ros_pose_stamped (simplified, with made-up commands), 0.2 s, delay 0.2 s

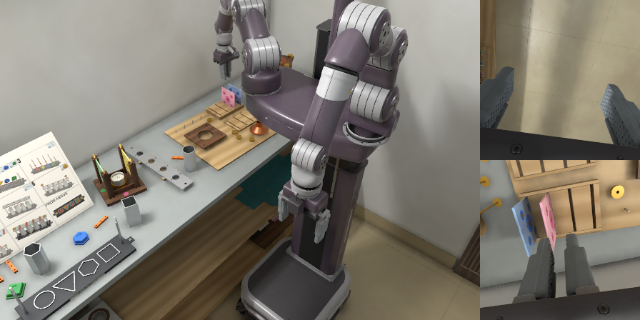R -205 -605 197, 0 0 -100, 100 -6 0, 16. L 394 207 330, -1 0 -100, 0 100 0, 94. Base. Camera 987 540 1108, -57 -51 -65, -66 75 -1
right_pose: {position: {x: -0.2045, y: -0.6050, z: 0.1971}, orientation: {x: -0.730, y: -0.684, z: -0.002, w: 0.001}}
right_gripper: {position: 0.0157}
left_pose: {position: {x: 0.3941, y: 0.2073, z: 0.3300}, orientation: {x: 0.000, y: -1.000, z: -0.001, w: 0.003}}
left_gripper: {position: 0.0940}
base: {forward: 0.0000, left: 0.0000, turn_left: 0.000}

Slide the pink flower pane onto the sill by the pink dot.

right_pose: {position: {x: -0.2120, y: -0.6051, z: 0.1949}, orientation: {x: -0.730, y: -0.683, z: -0.004, w: -0.001}}
left_pose: {position: {x: 0.3860, y: 0.2073, z: 0.3331}, orientation: {x: 0.000, y: -1.000, z: -0.001, w: 0.000}}
base: {forward: -0.0003, left: 0.0000, turn_left: 0.000}
